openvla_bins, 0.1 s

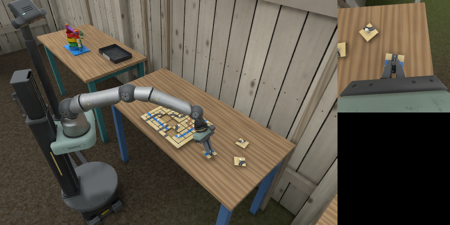R 216 199 1266, 35 89 28, -72 45 -52, 10. Base. Camera 1809, 0 -77 -64

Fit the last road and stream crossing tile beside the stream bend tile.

118 120 128 128 141 141 1 128 128 128
